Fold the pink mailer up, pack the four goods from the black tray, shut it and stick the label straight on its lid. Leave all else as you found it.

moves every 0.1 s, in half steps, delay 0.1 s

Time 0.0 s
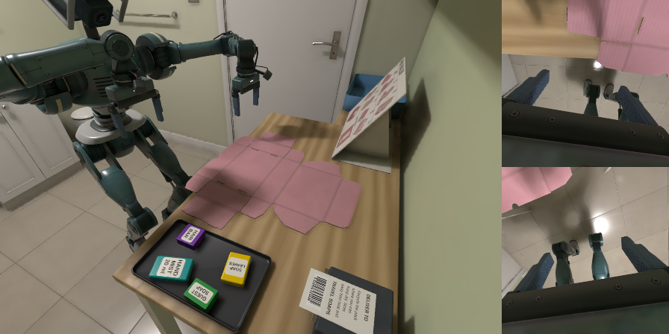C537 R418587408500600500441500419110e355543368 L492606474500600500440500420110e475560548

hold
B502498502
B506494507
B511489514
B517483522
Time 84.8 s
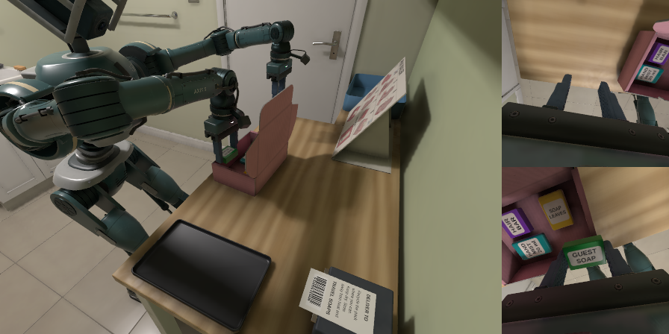C537 R480606401499600500444499417055e438541336 L522592467500600500448500414044e470552519

R517500523
hold
hold
R502500500500500500500
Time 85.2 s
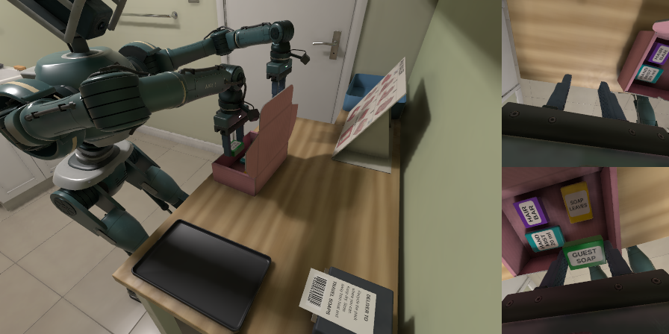C537 R483606406500600501448500414055e442542344 L522592467500600500448500414044e470552519

hold
R500520500
R500556500
R498582500
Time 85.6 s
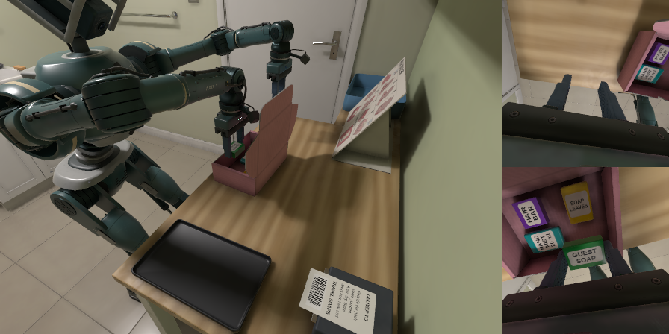C537 R483609406500600501448500414055e443543344 L522592467500600500448500414044e470552519

R498590500
R498576500e509532504
R498552500
R500526500500500500510
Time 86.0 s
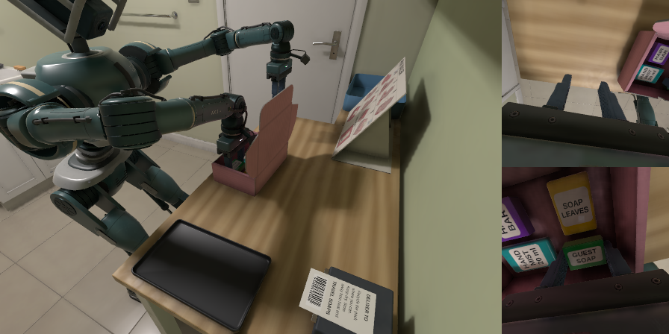C537 R483626406499600500448500414055e445551345 L522592467500600500448500414044e470552519

R500510500500500500508
hold
hold
R500480500 L499484482498508500500
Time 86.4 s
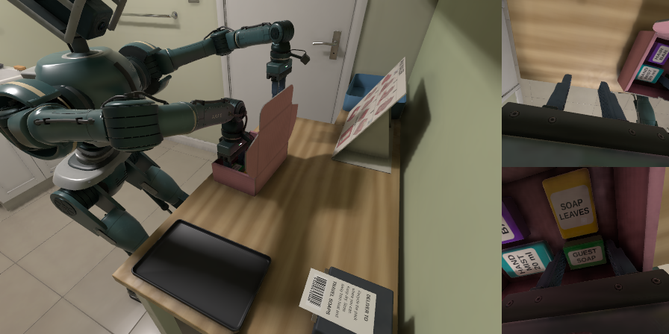C537 R483628406499600501448500414063e445553345 L522592467500600500448500414044e469552519

R502446500 L494458448498522500500
R502414498 L492442428496546501500
R502398498 L494444428492572502500
R497396486500500500496e479446488 L506456436490590502500
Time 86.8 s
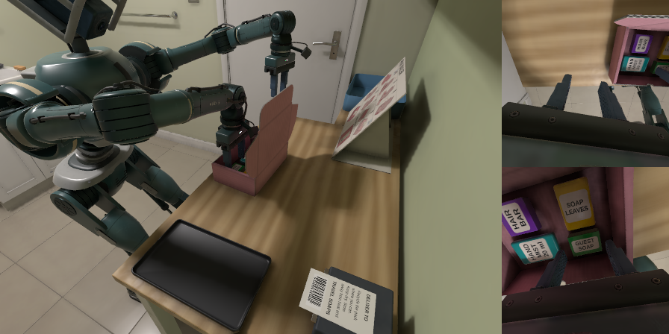C537 R483615406500600501448500414063e444548344 L521583456499600498430498429044e472549513

R488402462e467448468 L516466438488598502500
R484420438504482489496e452462434 L528474437488598500500
R483446426509450472496e433486399 L541484441488598500500
R487468435510442466496e432504401 L540494455492582500500
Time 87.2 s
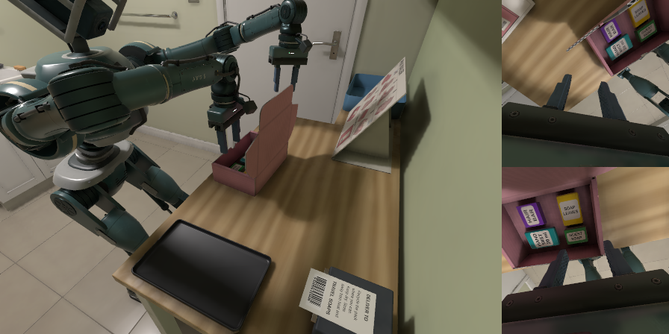C537 R481598399503600502453503412057e437538337 L524577445495600492402493483044e476546498

R492484457508458476496e450512432 L527500472494556499500
R495490476505474485496e468510459 L520500488496534499500
R497494482504480489496 L517502493498526498500
R496494480504480489496 L516502489498524498500
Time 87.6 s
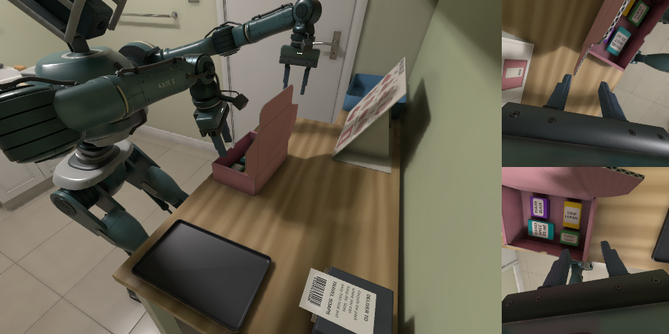C537 R479593389521597512487515402047e426540321 L531576438490599491405493530044e477545483

R496494480504480489497 L516502487498524500500
R496492480504480489500 L516500489498524500500
R496492478504480489500 L514500487498524500500
R495486462508464478500 L509500492498518498500
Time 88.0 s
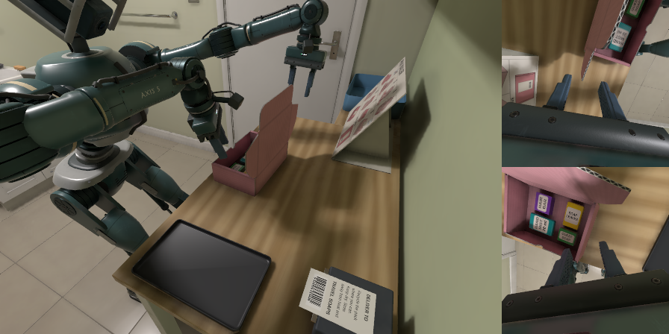C537 R478592385526595517501518402044e420542314 L534576436488599491411494545044e476544472

R494478440512440465500 Le494498469
R511478433514428458500 L502500502
R532484437514426457500e439578457
R555490448514426457500e478590480
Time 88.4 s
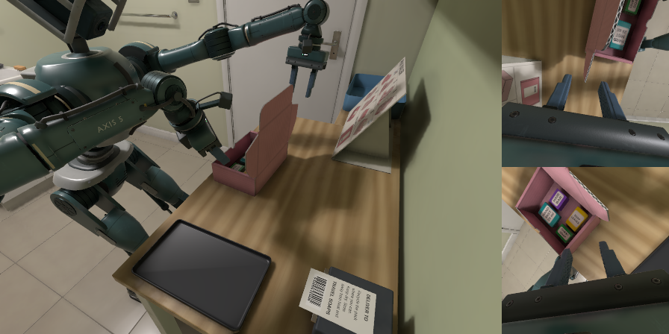C537 R479587373537583540548520414044e405552303 L535576435488599491415495552044e473543463

R568496460514426457500e516594501
R560502474511438463500e533578514
R532504488506468478500e522542510
R508500498500490492500
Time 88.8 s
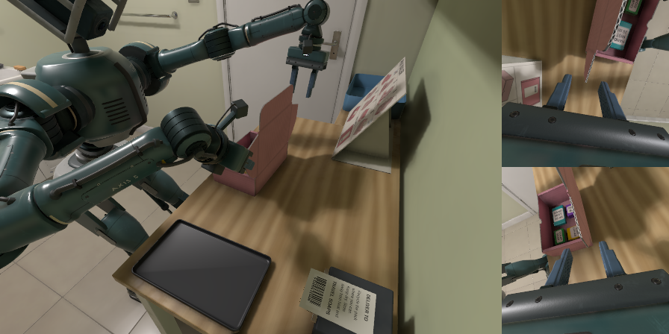C537 R491586365534568565585507447044e405570301 L535576434488599491414495552044e473543462

hold
hold
hold
R507514515500500500472 L500522498500500500472e519514553
R516530529 L498542498e528528582
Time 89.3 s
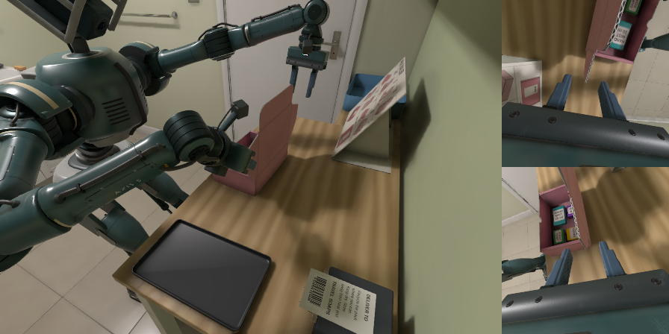C537 R492586365535568565586506449044e406571302 L535576435488599491414495551044e473543462

R522538539 L494556501e524534573
R521536537500500500467 L493552497498500500464e514530552
R513526524 L493536495
L496516499
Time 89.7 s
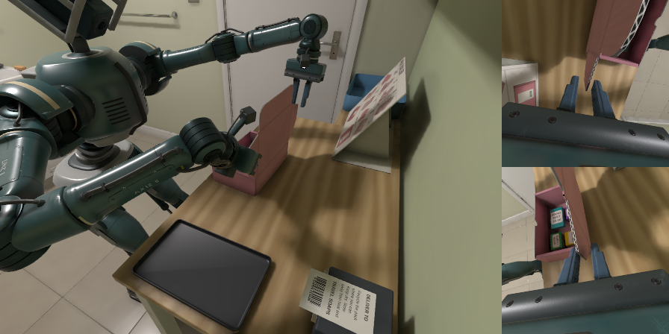C537 R495593372534568565586506449015e411574304 L534586434488599491414495552018e477549476

hold
R500500500 L500500500
hold
L500500500500498500500
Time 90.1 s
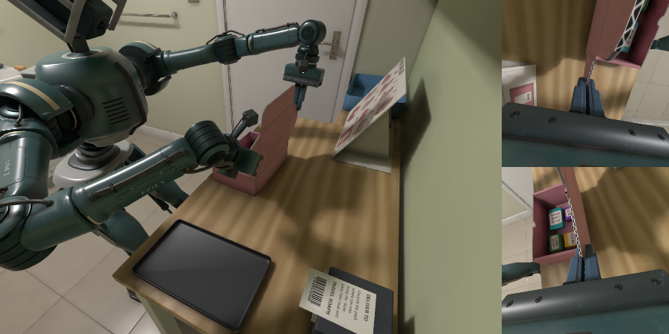C537 R496594373534568565586506449002e411574305 L533588434488599490414495552002e478550478

R495500505498522500500 L493500504502476500500
R486498513496552501500 L483500507502448498500
R481498518494568499500 L475500509501434496500
R484498522494568499500 L473500507501430496500
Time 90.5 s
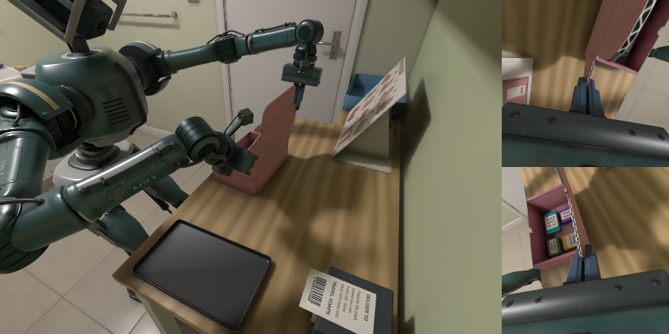C537 R495594374545569557575505434002e408572303 L532588435491599489407495535002e478551484

R486498521496568501500e523490512 L474500503502430498500
R490498524496572501500 L473500499502426498500
R493498528496578499500 L471500496502422498500e493496536
R498498531498582498500 L470502492502418498500e493490526
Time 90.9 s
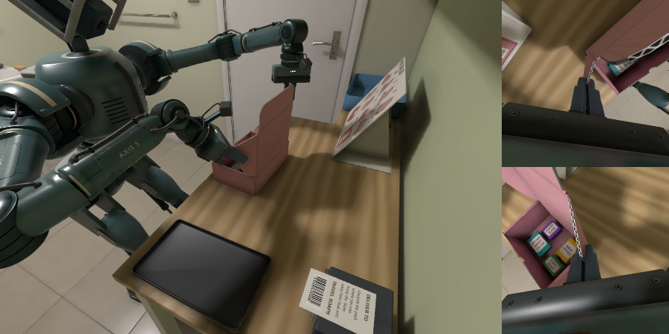C537 R491594378567570526534503406002e411570304 L526587435500599487401498485002e477552496

R500496533497584496500 L471502487500414498500e493488518
R504496532497588496500e617476620 L472502481500412498500
R509498533497588496500e600448627 L475502478498412498500
R504500530496568489500e568432607 L477506484492432491500
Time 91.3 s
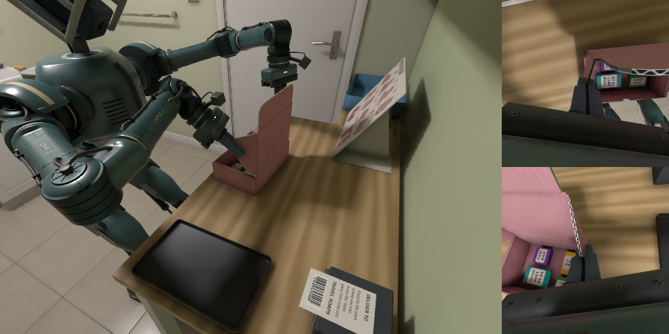C537 R491595384571569487481500402002e434567323 L521588434509599490423500436002e476550501

R490506522489532476500e534440571 L474514501486466478500
R481510518483506467500e517450546 L470520514482492469500
R479514516481498465500e514454550 L471524518479500467500
R482516514479498465500e516456562 L472526516479502467500
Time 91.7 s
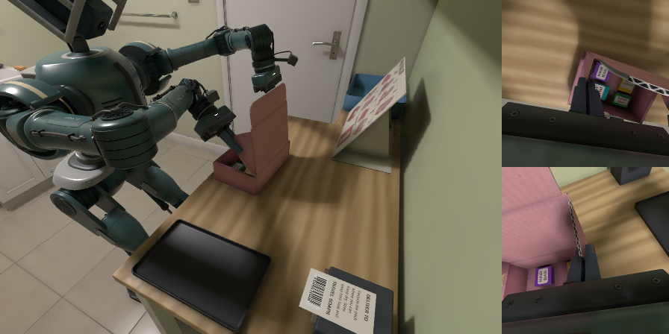C537 R489596389569556455445501416002e444555340 L514590433526595486453500412002e473551510

R484518513479498463500e519464574 L474530515481502465500
R484520513481498463500e519474584 L476532515483502465500
R484522513481498465500e514472603 L478534512483502467500
R487518509482494473500e506468595 L480524510487502474513
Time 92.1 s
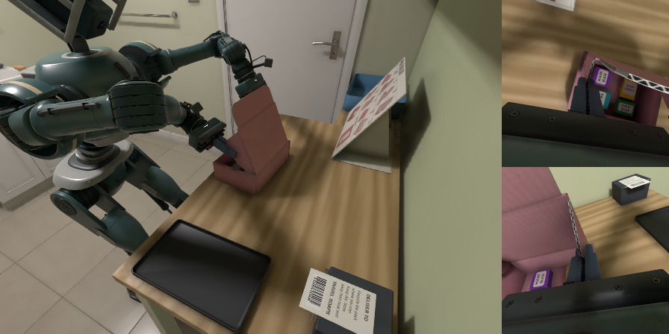C537 R486600391579533449446501416002e447548355 L510594436547584473453498412002e466557526

R493508504487486488500e497470547 L483508507
R496502499492486500500 L485488509
L482472514
L496464529506512501505
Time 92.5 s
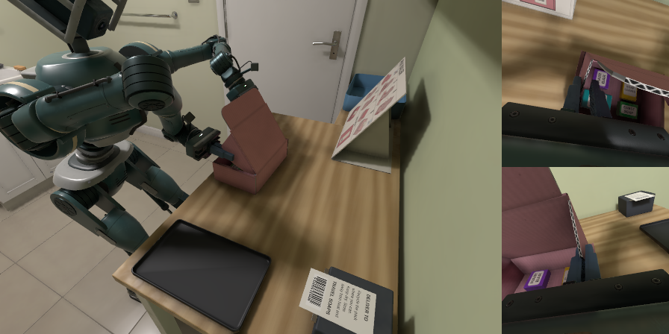C537 R484603391586516452452499412002e448542366 L505597438558574466451498413015e462560532

L526464548516530501500
L545462544529550502500
L545456520537564503500
L537450493539572503500
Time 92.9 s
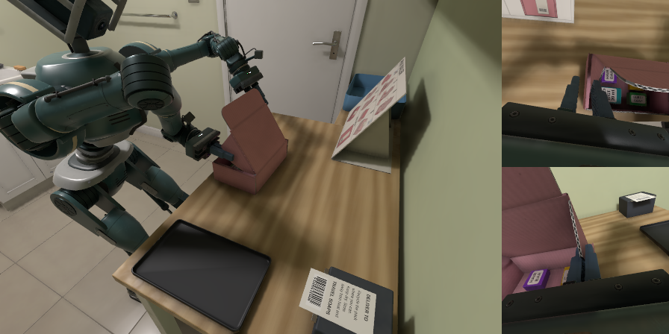C537 R484603392586516452452497412002e447542366 L509589447551578464435507424020e457558537

L535446483542574504500
L530448476542574504500
L522450469541574502500
L508460460541574500540e539454407
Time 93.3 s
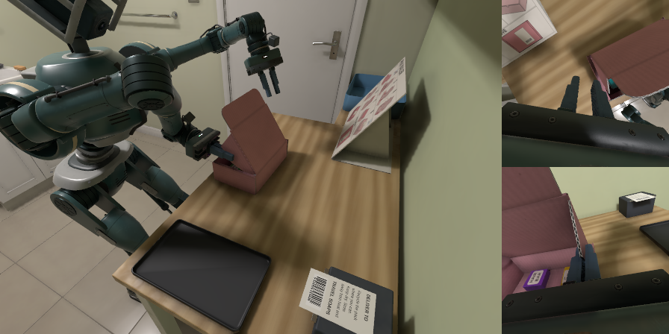C537 R484603391586516452452497412002e448542366 L516579445532588466409520464020e466551525

L488474449541574500540e531456406
L470488441541570500540e525464408
L459498435537566501536e519472409
L447500419527548501500e513476412
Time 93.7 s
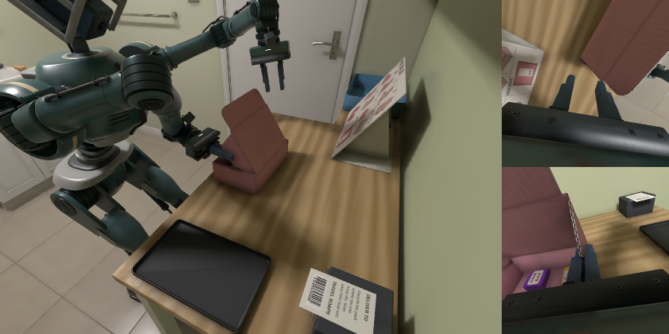C537 R484603391586516452452497412002e448542366 L516572435516597481405520522034e472542506

L435500397513522502500e507482413
L443500407e503486430
L470500453500500500500
L494500491
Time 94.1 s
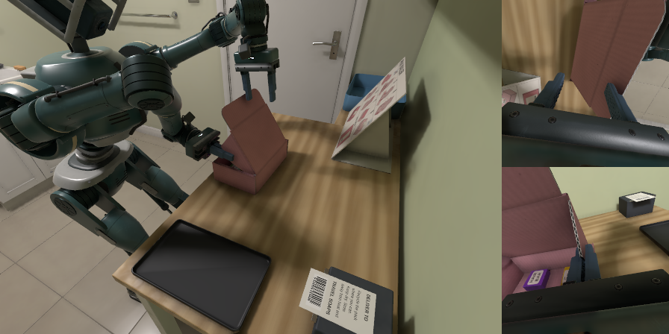C537 R484603391586516452452497412002e448542366 L502572415512599493415513551066e474538488

hold
hold
L481508516
L461520532500502500500
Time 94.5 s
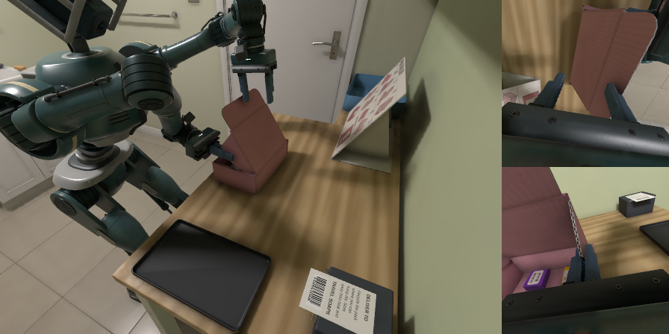C537 R484603391586516452452497412002e448542366 L501572413512599493415514551066e474538487

L459534532
L468546525503502504500
L483558516505500507500
L495564507508500509497
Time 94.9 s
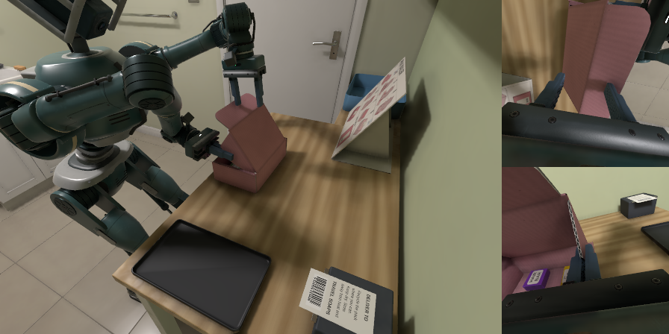C537 R484603392587514453453497412002e448542367 L495577418512599492415514551065e474541495

L504558501508502511500
L510550498509502513488
R501496496 L512542498508500509500
L513534495505500505490e504508487
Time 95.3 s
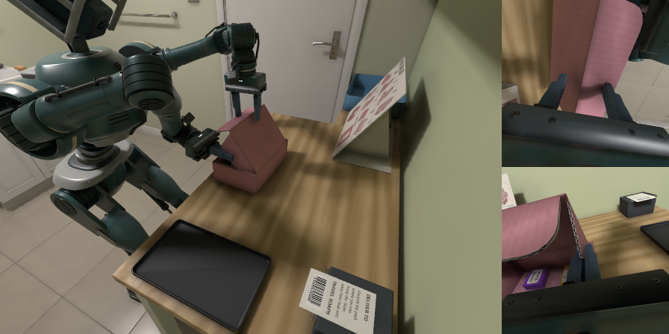C537 R484604392587515452452496412002e448542367 L494588419503600497415505552053e476546493

L511526496
R500494500502500498513 L511522496502500500495
R496494503 L510520498502500498500
R489494506502500498517 L506516499499500496500
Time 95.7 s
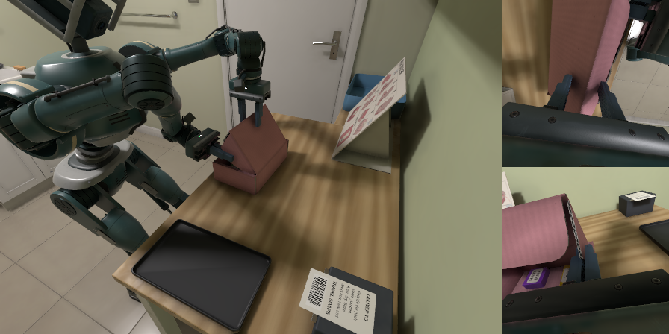C537 R484603391586516452452497412005e448542366 L496592418502600498415502552043e477547491

R467496517e498488533
R447490521500500500504e489466559 L504510501497500494493
R443472489e480446532 L497522505487500476500
R455458446502500500500e473438475 L488538513475498456496
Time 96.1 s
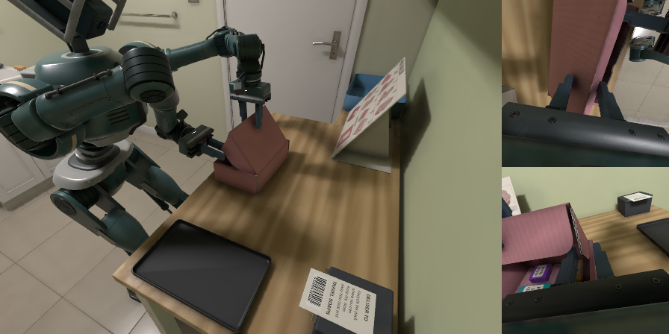C537 R477601394586515452452498412026e447539372 L497593417504600497415505552037e477548492

R491462412520504496500e466442411 L483550516469498445500
R524476391539508492500e455454366 L484562522471498445500
R542492384549510492500e444470348 L487560517474500450500
R548500393551508492500e434494338 L484554511478502460508
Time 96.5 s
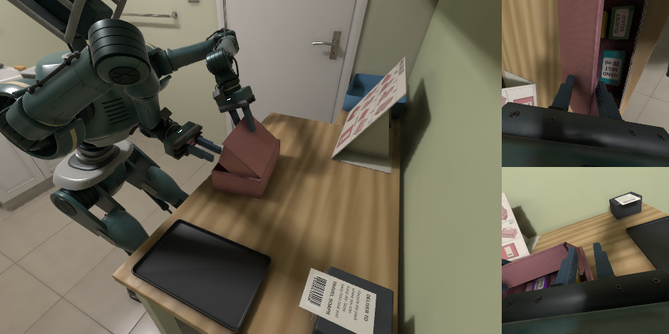C537 R474595379587520454451511413026e440527358 L493601420539589477424546546035e474552508

R545502399551506492500e421532324 L486540511496500493500
R543506398551506492500e401566320 L485526509518500531516
R545506395553506492500e382588336 L485516509530500549500
R547506395553506492500e372600366 L480514510532500551517
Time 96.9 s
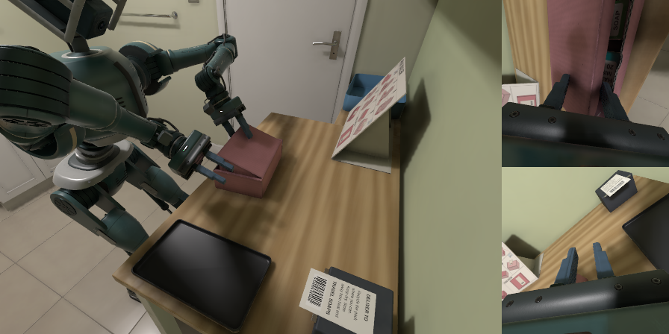C537 R484595358586532460449546427026e423532322 L490609422545585473427553544055e473556512

R546504393553506492500e372598399 L478516512527500544500
R546504393553506492500e387590431 L480518512521502535513
R547504395555508491500e410578457 L482526512512502520500
R547506395555508491500 L487530509
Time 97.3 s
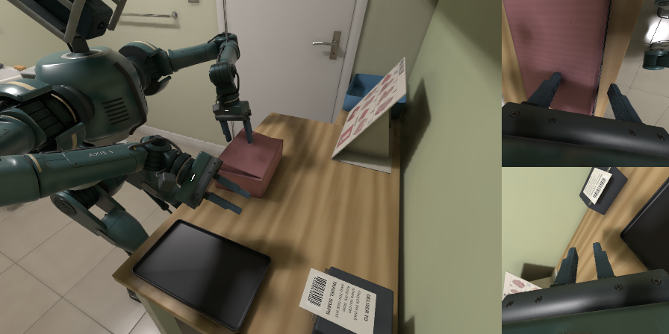C537 R494596336587540471451573453026e397552300 L486611424517598490416520551080e475554505

R547510395553506492500 L491530506
R547514399553506490500 L496526503
R546524401547504491500
R544532404538504495500 L498514502503500504500
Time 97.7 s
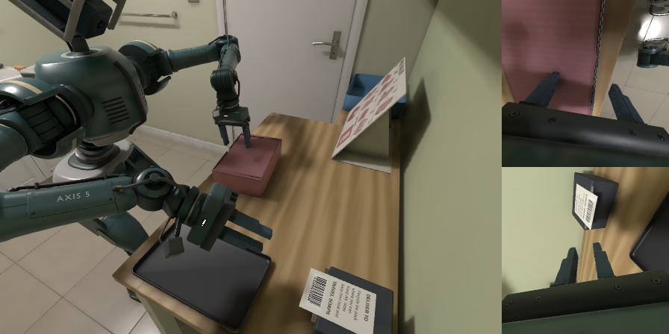C537 R504597314589543483455588488026e387560296 L484616425515599491416517551080e476556505

R532526435524502497500
R515512475
hold
hold
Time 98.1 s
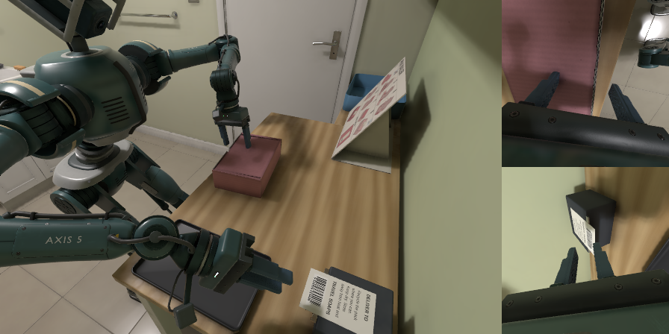C537 R510602300590543490458591506026e388561296 L484616425515598491416518551081e476556506

hold
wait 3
R502502502
hold
hold
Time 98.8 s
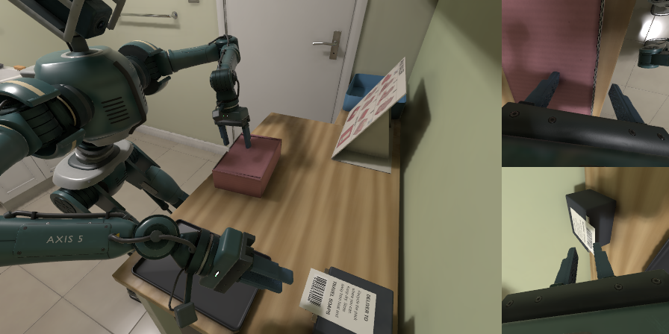C537 R510602300590543490458590505026e388561296 L484616425515598491416518551081e476556506

hold
R501508504499504494497 L500504500503494506460
R502512508498508488497 L502494500501490506460
R500516510499508486500 L504486501501488504460
